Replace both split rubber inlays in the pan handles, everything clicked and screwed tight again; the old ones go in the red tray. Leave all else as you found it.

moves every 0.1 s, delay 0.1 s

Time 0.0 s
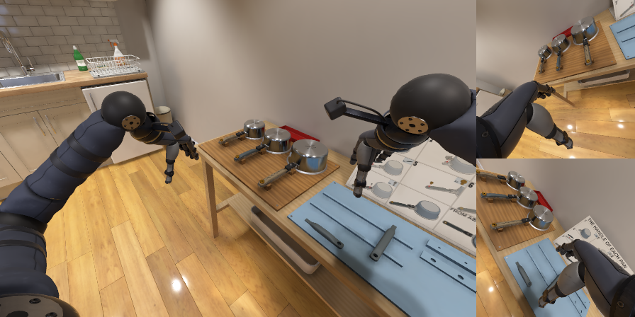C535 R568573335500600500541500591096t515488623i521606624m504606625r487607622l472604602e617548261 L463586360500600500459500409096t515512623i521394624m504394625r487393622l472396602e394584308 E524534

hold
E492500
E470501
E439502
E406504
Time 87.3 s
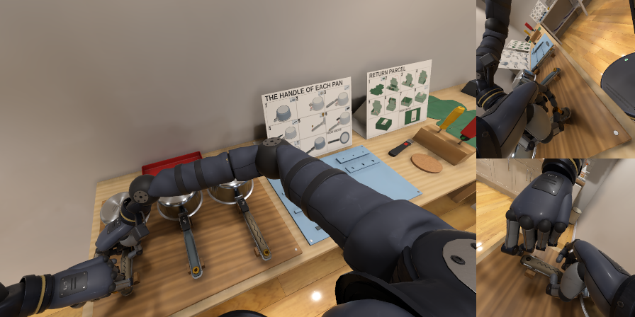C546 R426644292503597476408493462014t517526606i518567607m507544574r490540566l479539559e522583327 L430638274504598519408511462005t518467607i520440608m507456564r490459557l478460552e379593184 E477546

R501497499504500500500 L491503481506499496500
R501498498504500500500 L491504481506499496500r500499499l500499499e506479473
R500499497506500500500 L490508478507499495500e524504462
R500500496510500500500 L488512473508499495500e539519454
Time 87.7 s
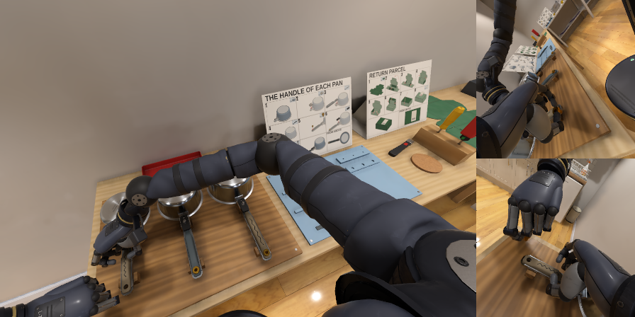C546 R426643291503598481408495462014t517526606i518567607m507544574r490540566l479539559e522580328 L426639266509596528409520463005t518467607i520440608m507455563r490458556l478459551e378579173 E477546

R500500495512500500500 L487514471508499495500
R500500494513500500500 L492516479506499497500e535520472
R501501495513500500500 L496517489503500498500e522517487
R501501497511500500500 L499511497e509510497
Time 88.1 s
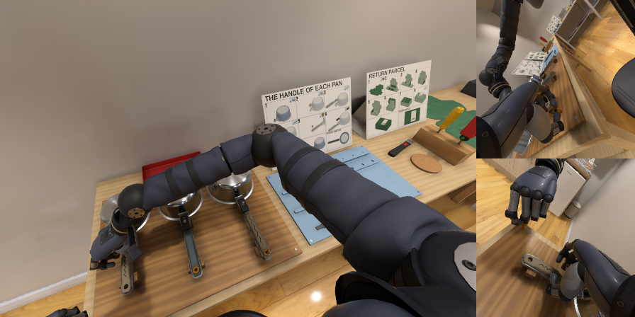C546 R426643290503600497408501462014t517526606i518567607m507544574r490540566l479539559e518573329 L422644257515591539412530464005t518467607i520440608m507455563r490458556l478458550e394587157 E477546

R500500498508500500500 L500504500e501502500
Le499499500
R500500499
hold
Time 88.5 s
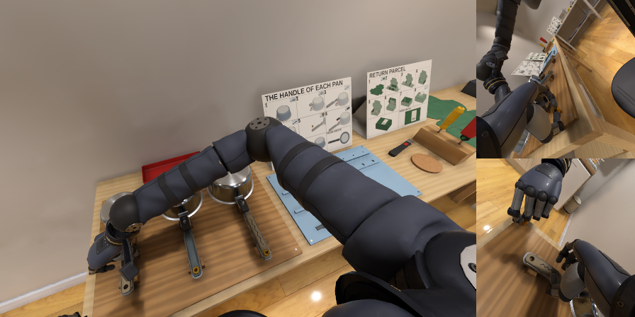C546 R426643289503600509407506463014t517526606i518567607m507544574r490540566l479539559e516570328 L422647255516591539412531464005t518467607i520440608m507455563r490458556l478458550e397589156 E477546

L500500500
hold
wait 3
R500505500
R500511500
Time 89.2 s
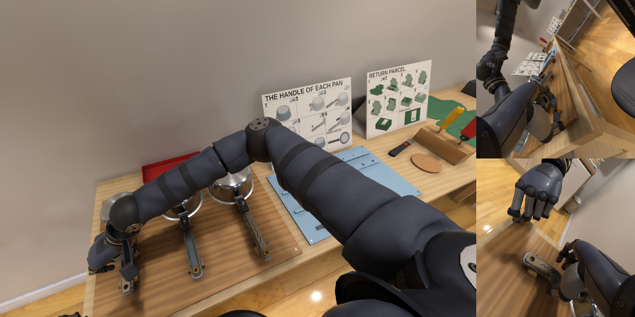C546 R426643289503600509408506462014t517526606i518567607m507544574r490540566l479539559e515570328 L421647255516591539412531464005t518467607i520440608m507455563r490458556l478458550e396590156 E477546

R501513499 Lt502489495
R501511499
R501507499
R500503500
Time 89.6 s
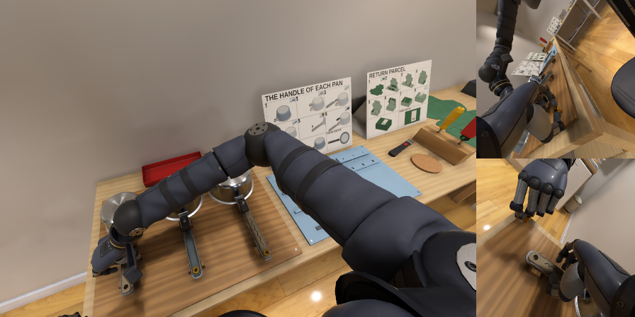C546 R426648289503600508408506462014t517526606i518567607m507544574r490540566l479539559e515573327 L422647255516591539412531464005t519467607i520440608m507455563r490458556l478458550e396589156 E477546

hold
hold
Rt500504500i500496500
R500501501t500505500
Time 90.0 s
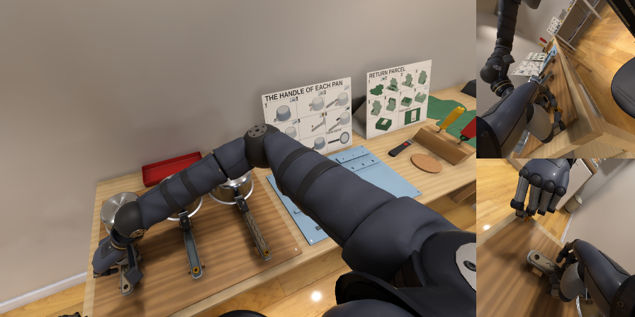C546 R426649289503600509408506462014t517526606i518567607m507544574r490540566l479539559e515574327 L422647255516591539412531464005t520468607i520441608m507455563r490458556l478458550e396590156 E477546

Rt500503500i500495500
Rt500499500i501495500
hold
Rt500507498i501494497m500500498r500500499l500500499
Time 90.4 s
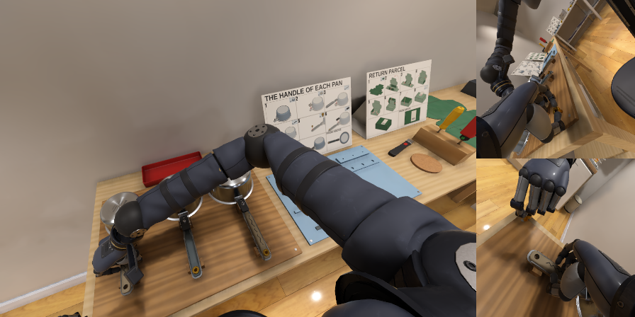C546 R426649289503600509408506462011t518527606i518562608m507544574r490540566l479539559e515574327 L421647255516591539412531464005t520468607i520441608m507455563r490458556l478458550e396590156 E477546

Rt501516494i502488493m500500497r500500497l500500498
R501501500t502523489i504482488m500500497l501500497
R500501500t502520490m500500497r500500497
R500500500t502522489i504480488m500500497r500500497l501501497
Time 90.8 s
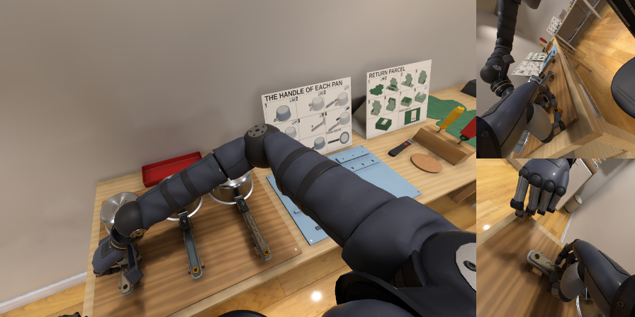C546 R426649289503600509408506462009t517529606i518562608m507544571r490540563l479539557e515574327 L421647255516591539412531464005t520468607i520441608m507455563r490458556l478458550e396590156 E477546

Rm500500497r500500497
R500499500i504479487m500500497r500500497l500500498
R500499500i504479486m500500497r500500497l500500498e497495500
R500498499m500500497l500501498e497495500
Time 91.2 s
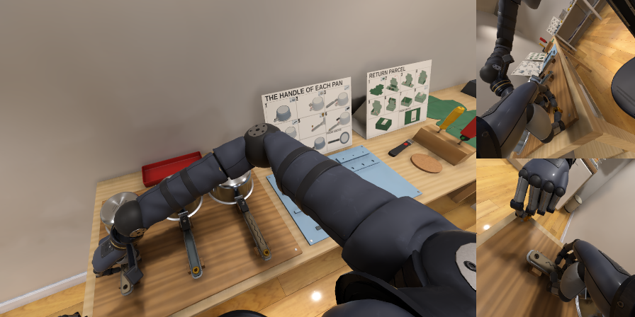C546 R426648289503600509407506463009t518529607i519562609m507544568r490540560l479539554e515573327 L421647255516591539412531464005t520468607i520441608m507455563r490458556l478458550e396589156 E477546

Rm500500497r500501498l500501498
Rt502522487m500500497r500501498
Rm500501498l500501499
R500500500m500501498r500501499l500501499
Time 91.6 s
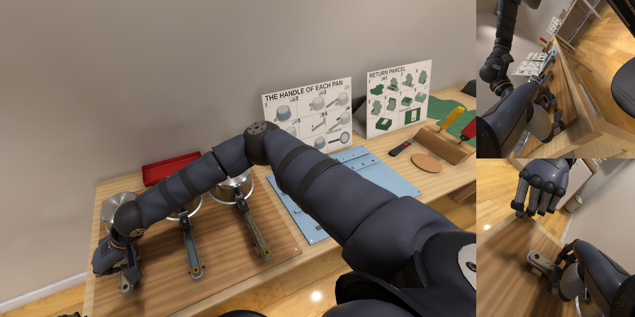C546 R426648289503600509408506462009t518529608i518562609m507544564r490541557l479540552e515572327 L422647255516591539412531464005t520468607i520441608m507455563r490458556l478458550e396589156 E477546

Rl500501499
Rr499501499
Rr499501499
Rr500501499
Rr500501499
R500499500
R499498500
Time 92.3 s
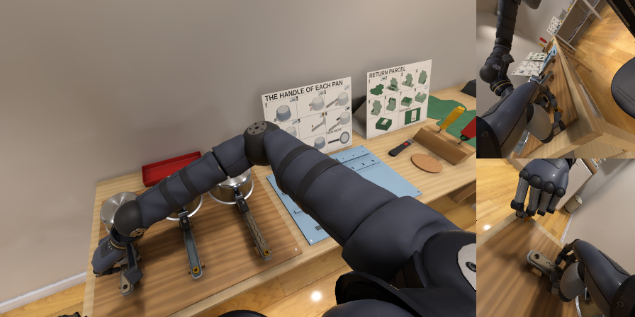C546 R426648289503600509408506462010t518529607i518563609m507545562r490542556l478542551e515572327 L422647255516591539412531464005t520468607i520441608m507455563r490458556l478458550e396589156 E477546

Rr500501500
hold
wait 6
R500498500t501515493i502486492
Rt500504498i500496498
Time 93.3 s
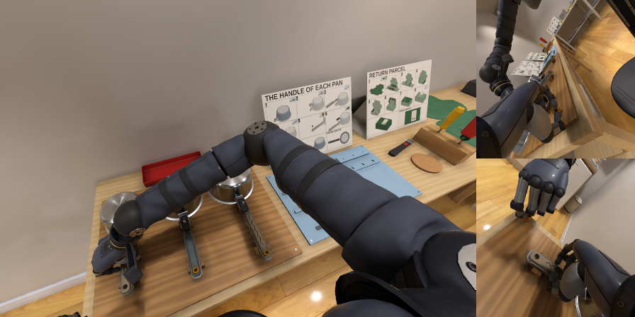C546 R426648289503600509408506462010t518529608i518562609m507545562r490543556l478542551e515572327 L421647255516591539412531464005t520468607i520441608m507455563r490458556l478458550e396589156 E477546

Rt500499500i500501500
Rt500497500i500503500
R500500499t500495500i500506500
Ri500506500m500500501
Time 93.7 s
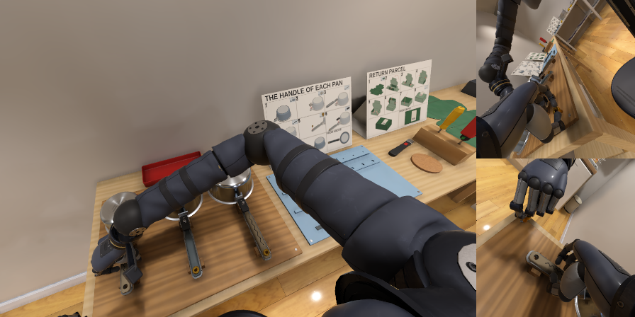C546 R426647289503600509408506462012t517527608i518564608m507545562r490543556l478542551e515572327 L421647255516591539412531464005t520468607i520441608m507455563r490458556l478458550e396589156 E477546

R500501500t500499499m500499505r500500503l500499501
Rt500501499i500501500m500499506r500498506l501498505
R503499501498500504500m500500506r500496505l500498504
R505498502497500508500m500500506r500498505
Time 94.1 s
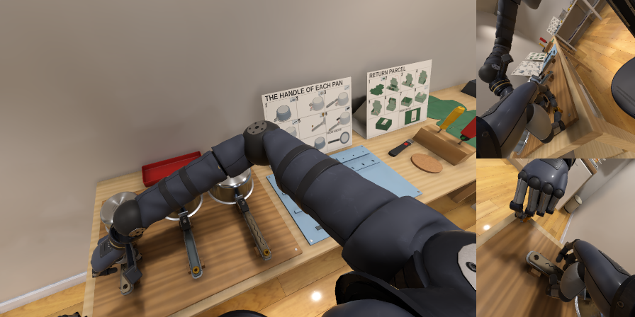C546 R426647289502600508408505462016t518525607i518568608m507544567r490542560l479540554e515572327 L422647255516591539412531464005t520468607i520441608m507455563r490458556l478458550e396589156 E477546

R504498502498500507500m500500505r500501503l501498503
Rm500499504r500501503l501499503
R500500500i499500500r500500502
hold
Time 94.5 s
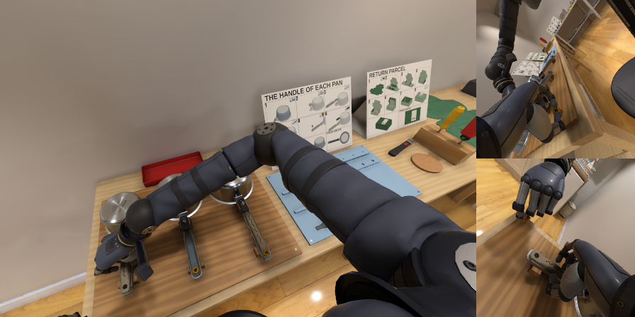C546 R427647289494600506407497462015t518526607i518568608m507544573r490541564l479538557e520574329 L421647255516591539412531464005t520468607i520441608m507455563r490458556l478458550e396589156 E477546

Rr500499501l500500501
hold
Rr500500501
Rl500501501
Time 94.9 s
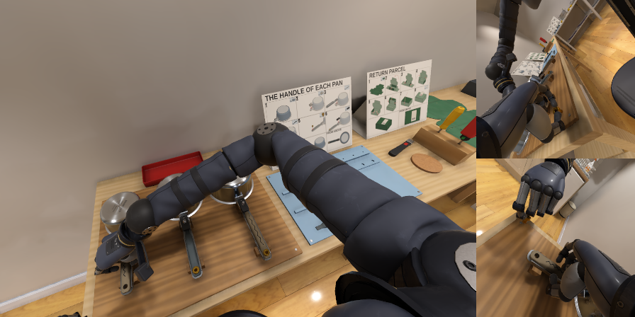C546 R427647289495600506407497462015t518526607i517568608m507543574r490540566l479538559e520574329 L421647255516591539412531464005t520468607i520441608m507455563r490458556l478458550e396589156 E477546

Rt500504500i501495500
R500501500499500500500t500505500
R500502501i501494500
Ri501494500
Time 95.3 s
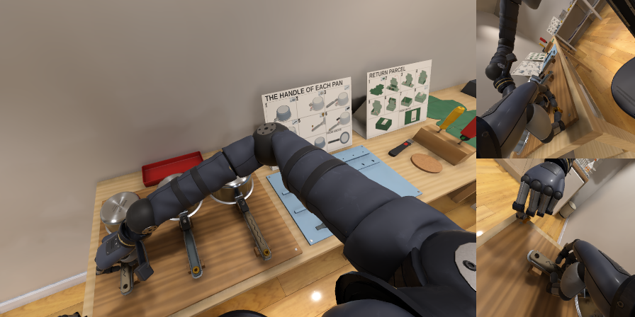C546 R427647289495600505407497462009t518530607i518564608m507543574r490540566l478539559e520574329 L422647255516591539412531464005t520468607i520441608m507455563r490458556l478458550e396589156 E477546

R500500501500500499500t500502500i500495500
R500500500t500499499i500499499
Rt500502498i500496497m500500499r500500499
Rt501507496i502492495m500500497r500500497l501500497
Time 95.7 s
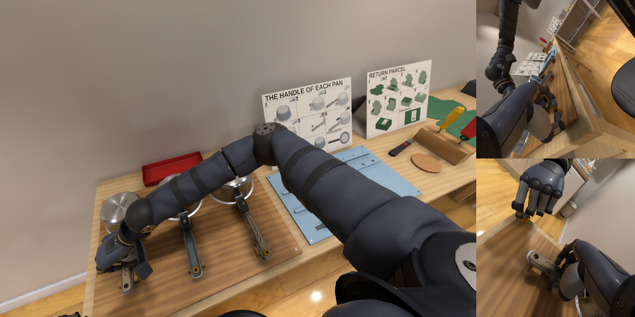C546 R427647290496600505407498462007t517530607i518561608m507543574r490540566l478539559e520574329 L422647255516591539412531464005t520468607i520441608m507455563r490458556l478458550e396589156 E477546

Rt501510495i502490494
Rm500500497r500500497
Rt501511495i502487494m500500497r500500497l501500498
Rm500500497l500500498
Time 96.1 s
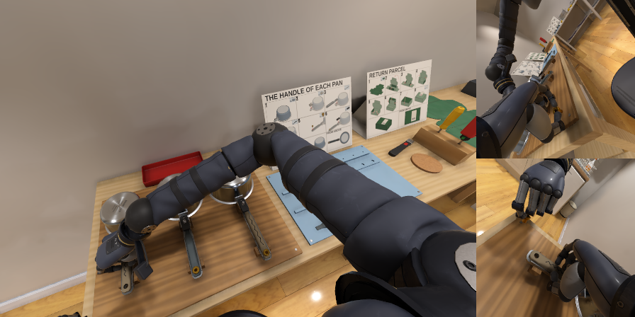C546 R427647290496600505407498462007t518531606i518561608m507543570r490540563l479539557e520574329 L421647255516591539412531464005t520468607i520441608m507455563r490458556l478458550e396589156 E477546

Rm500500497r500500497l500500498
R500499500498500500500m500500497r500500497l500500498
R500498501497500499500
R500496501497500499500m500500497r500501497l500501498
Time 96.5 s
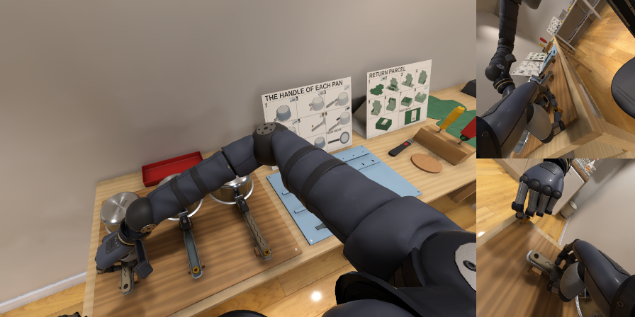C546 R427647290496600503407497462006t518531607i518561609m507543566r491540559l479539554e520574329 L422647255516591539412531464005t520468607i520441608m507455563r490458556l478458550e396589156 E477546

R500496501497500499500
R500496501496500498500
R500496500496500498500t500511494m500501498r499501499l500501499
R502495495497500499500
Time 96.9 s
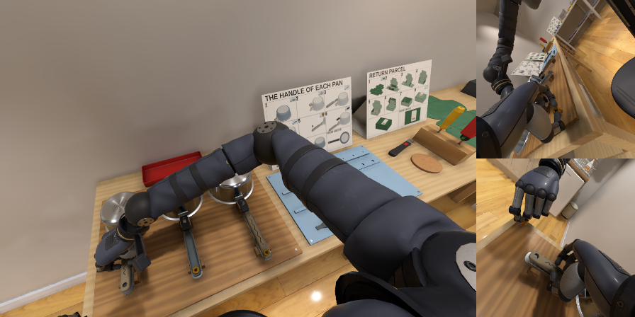C546 R427646290498600498407498462006t518531607i518560609m507543564r491541557l479540552e520573329 L422647255516591539412531464005t520468607i520441608m507455563r490458556l478458550e396589156 E477546

R505496490
R506497486499500500500m500501500r500501499l500501499e500496501
R506497485
R504498490
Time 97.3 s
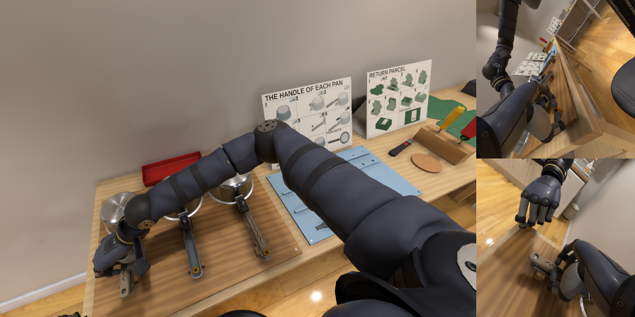C546 R429644285499600496407497462007t518531607i518560609m507545563r490542556l478542551e520572329 L421647255516591539412531464005t520468607i520441608m507455563r490458556l478458550e396589156 E477546

hold
Lt499488494i500511493
R500500500
R500498500
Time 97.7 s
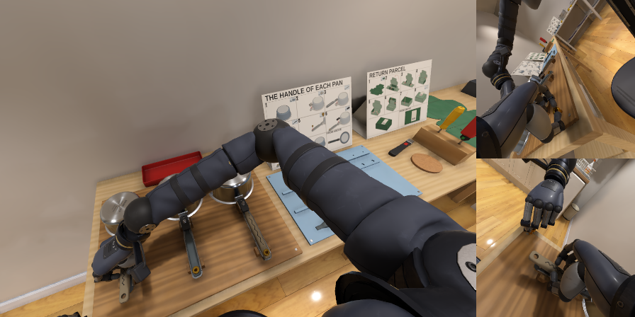C546 R429644284499600496407497462007t518531607i518560609m507545563r490542556l478542551e520572329 L422647255516591539412531464005t520468607i518441608m507455563r490458556l478458550e396589156 E477546

R500488501500501500500
R500477505500503500500
R502475518501508501500
R503480531501514502500
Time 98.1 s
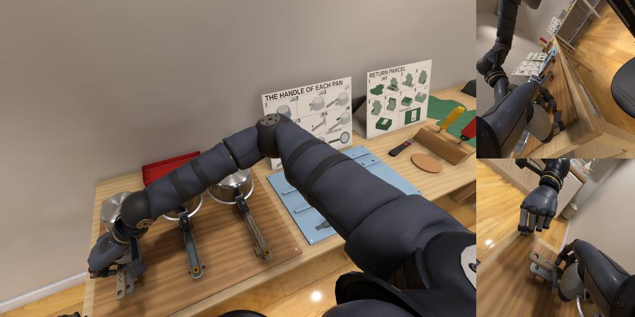C546 R429638285499600496406497465007t518531607i518560609m507545563r490542556l478542551e521569330 L422647255516591539412531464005t519468607i518441608m507455563r490458556l478458550e396589156 E477546

R504485538501517503500
R504490540501518503500e521496507
R503492540501518503500
R503494539501518503500
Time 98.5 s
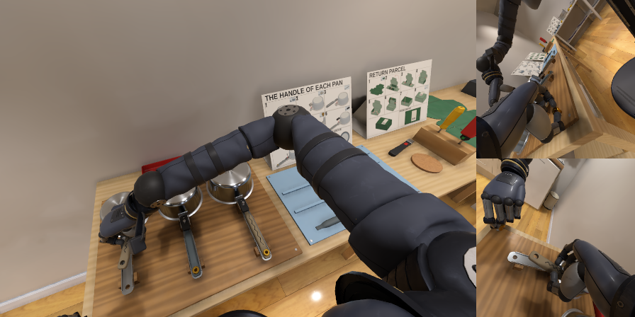C546 R431632301494600498401494490007t518531607i518560609m507545563r490542556l478542551e529567334 L421647255516591539412531464005t519468607i518441608m507455563r490458556l478458550e396589156 E477546

R503496539502518503500
R503496539502518503500
R503496539503518502500
R503497539503518502500e508503501
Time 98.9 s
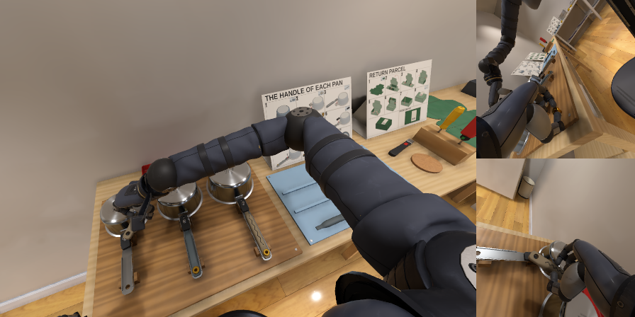C546 R432630318489599503402489516007t518531607i518560609m507545563r490542556l478542551e536569335 L421647255516591539412531464005t519468607i518441608m507455563r490458556l478458550e396589156 E477546

R503498538503518502500e506501501
R503498539503518502500e504503500
R503499539503518501500
R503499539503518501500
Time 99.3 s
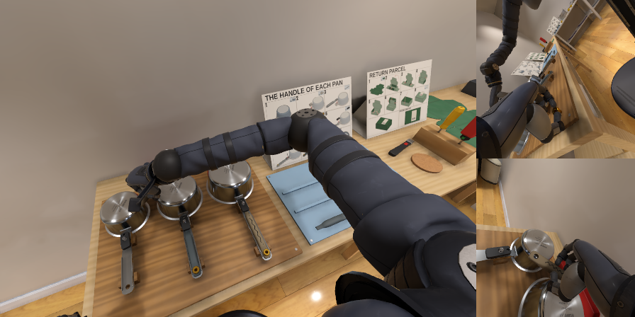C546 R433629335489599509410486541007t518531607i518560609m507545563r490542556l478542551e539570335 L422647255516591539412531464005t519468607i518441608m507455563r490458556l478458550e396589156 E477546

R502499538504517501500
R502499538504517502500
R502499539503518502500
R503499539503518501500e490501498
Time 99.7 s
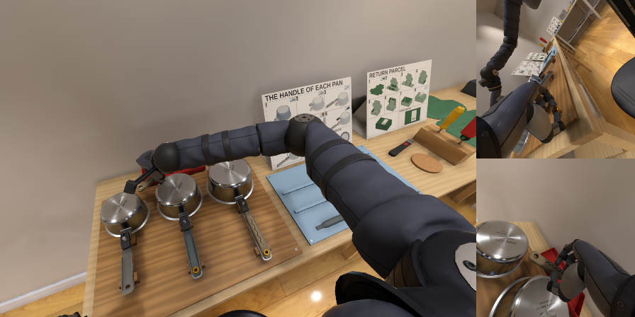C546 R434629352490598517424482562007t518531607i518560609m507545563r490542556l478542551e538573335 L422647255516591539412531464005t519468607i518441608m507455563r490458556l478458550e396589156 E477546

R503499538504518501500e488499498
R502501538504518501500
R502509538503518501500
R502517539503518501500
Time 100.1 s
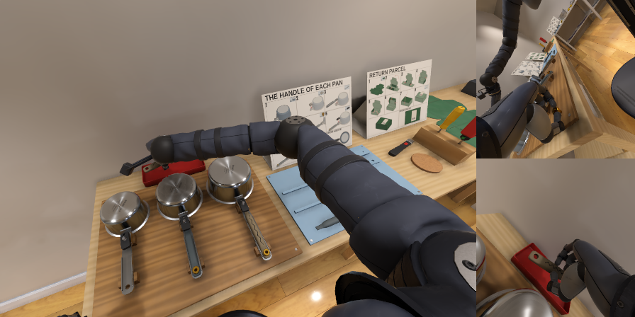C546 R435629369494597523443477579007t518531607i518560609m507545563r490542556l478542551e533573333 L422647255516591539412531464005t519468607i518441608m507455563r490458556l478458550e396589156 E477546

R502525537504517500500
R502529532504515500500
R501528519503509500500
R500522507e489509492 Lt499488493
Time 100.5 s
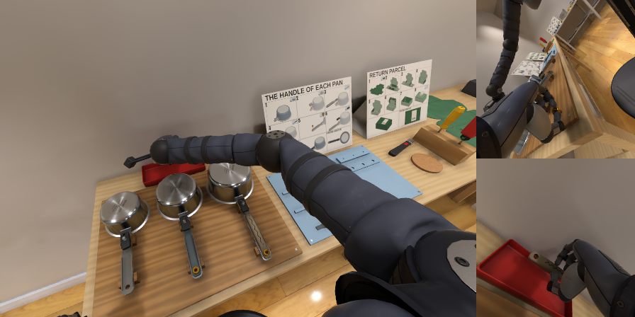C546 R437640384500596528463474589007t518531607i518560609m507545563r490542556l478542551e523579329 L422647255516591539412531464005t519468607i518441608m507455563r490458556l478458550e396589156 E477546

R500512500e495503497
R500504499
hold
hold
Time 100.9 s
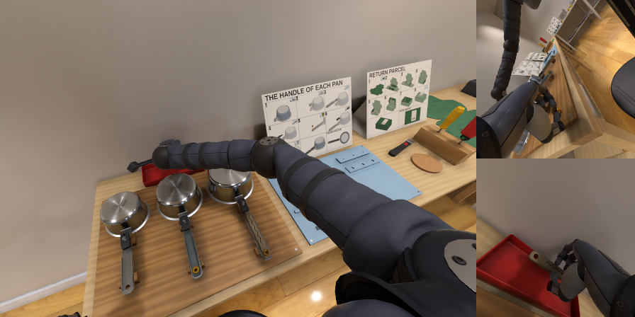C546 R436644385500596529464473589007t518531607i518560609m507545563r490542556l478542551e520582327 L421647255516591539412531464005t519468607i518441608m507455563r490458556l478458550e396589156 E477546

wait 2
R500508501
R500516502500500501500
R499520501
R499518501
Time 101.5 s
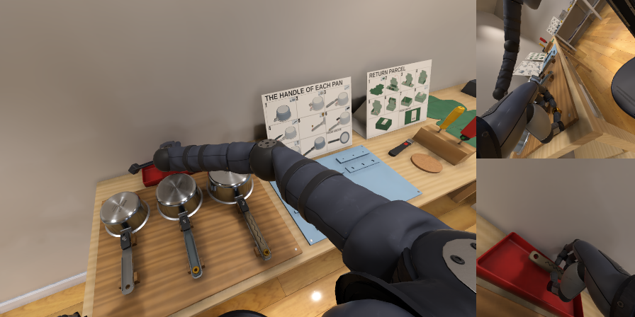C546 R436647385499596529464473589007t518531607i518560609m507545563r490542556l478542551e519584326 L421647255516591539412531464005t519468607i518441608m507455563r490458556l478458550e396589156 E477546

R500516500
R501513500
R500508499
hold
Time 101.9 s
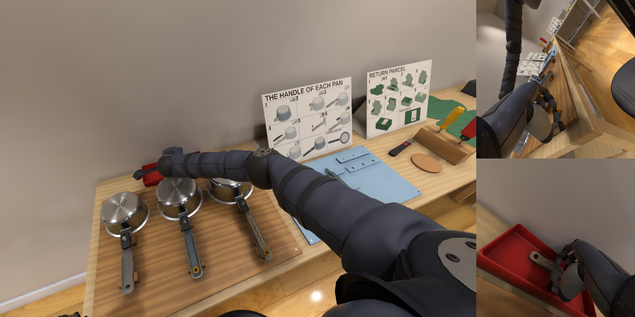C546 R436655385499596529464473589007t518531607i518560609m507545563r490542556l478542551e517588323 L422647255516591539412531464005t519468607i518441608m507455563r490458556l478458550e396589156 E477546

hold
Rt500508496i502491495
R500498500t500503499i501497499
R500489500t500499500i500501500
R500479501t500497500i499502500
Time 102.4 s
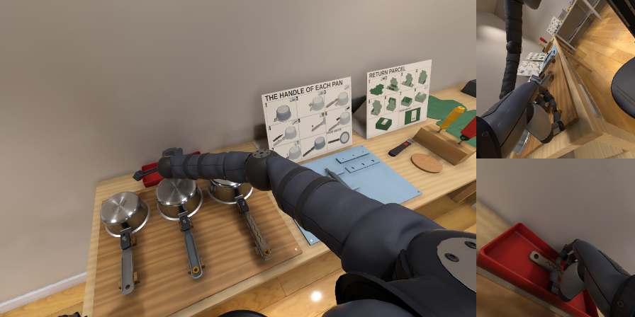C546 R436655385499596529464473589007t518531608i518560609m507545563r490542556l478542551e517588323 L422647255516591539412531464005t519468607i518441608m507455563r490458556l478458550e396589156 E477546

R501476501t500496500i499504500e507486509
R501480500t500497499i499507499m500499505r500500503l500498504
R500488500m500499506r500499504l500499503
Ri500503499m500500506r500498507l501498506
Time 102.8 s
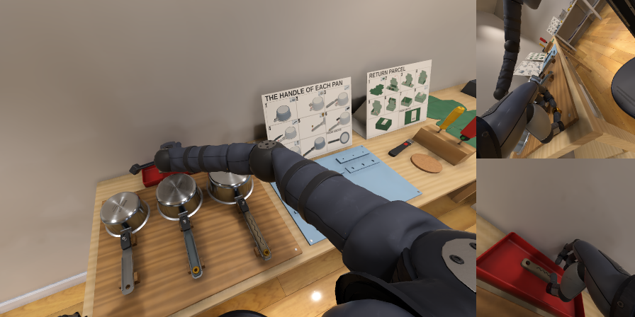C546 R436646385499596529464472589012t518527607i517564609m507545564r490542556l478541551e520583326 L421647255516591539412531464005t519468607i518441608m507455563r490458556l478458550e396589156 E477546

Rm499500506r500500504l501500503
Rm499499505r500500504l500500503
R500498500t499498500i499502500m500499504r500500502l500500502 Lt498488493
R501487500500499500500i499503500r500500502
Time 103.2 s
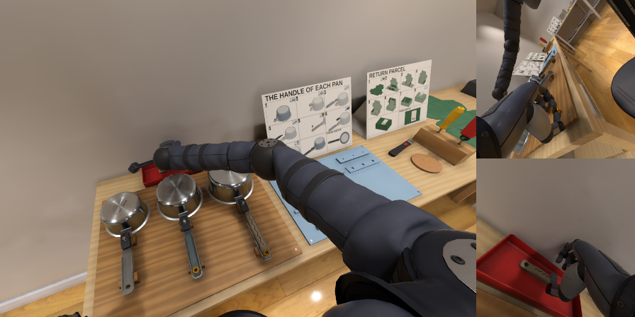C546 R436646385499596529464472589013t518527606i517566608m506544572r490541563l478540557e520583326 L421647255516591539412531464005t519468607i518441608m507455563r490458556l478458550e396590156 E477546

R504476499500497500500r500500502
R514476495499491499500i500502500l500500501
R525483490499485499500r500499501
R531486488499482499500i500499500r500499501e554484517
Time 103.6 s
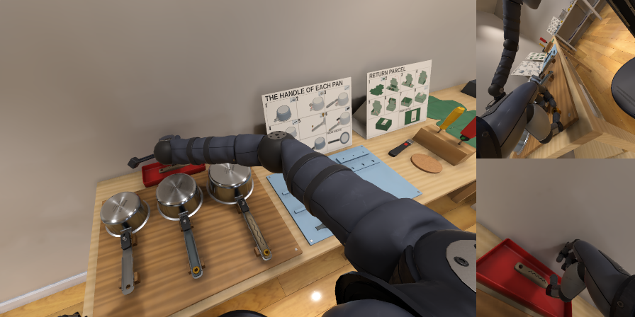C546 R438638384498596529458473587016t517525606i517569608m506543574r490541565l478540558e527580330 L422647255516591539412531464005t516467607i518440608m507455563r490458556l478458550e397589156 E477546

R532486487498481499500l501499501
R531486487498481499500
R531487486498481499500
R531487487498481499500
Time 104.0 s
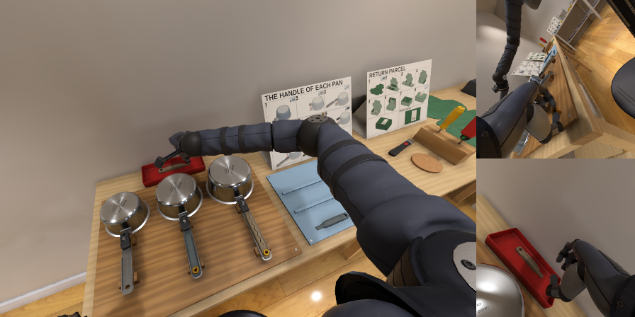C546 R451632379492596526437474573016t517525606i517568608m506543574r490540566l479539560e549573335 L421647255516591539412531464005t516467607i518440608m507455563r490458556l478458550e396589156 E477546

R531488487498480499500
R531491487498480499500
R531494487498480499500e534475496
R531497487498480498500e530471495 Lt502489494i503512493
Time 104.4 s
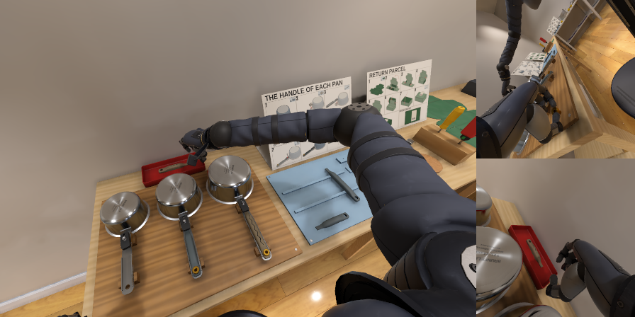C546 R464627373486597522418477553016t517525606i517568608m506543574r490540566l479539560e567565335 L421647255516591539412531464005t516467607i518440608m507455563r490458556l478458550e396589156 E477546

R531498487499481498500e525470495
R528499488499482499500e519472494 Le499499500
R526500490499484499500e516480494
R526501491499485498500e522500492 Le499499500
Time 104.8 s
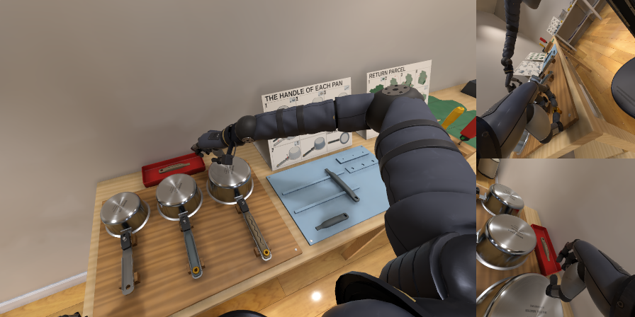C546 R476626368483597516406479528016t517525606i517568608m506543574r490540566l479539560e578554333 L421648255516591539412531464005t517467607i521440608m507455563r490458556l478458550e396589156 E477546

R527501490499483498500
R529502488499481498500
R530500488499481499500
R530500487499481499500
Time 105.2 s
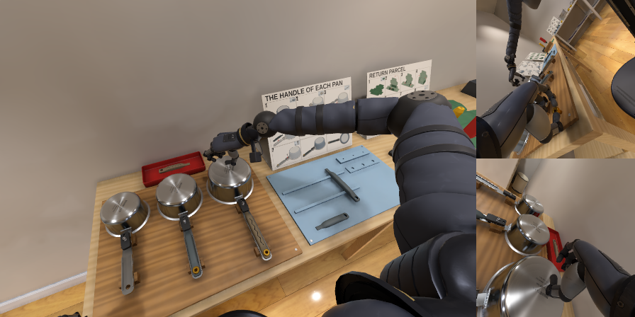C546 R488626363482598511402482505016t517525606i517568608m506543574r490540566l479539560e589558328 L421647255516591539412531464005t517467607i521441608m507455563r490458556l478458550e396589156 E477546

R530500487500480499500
R530501487500480498500
R530502488499481498500
R530502488499481498500
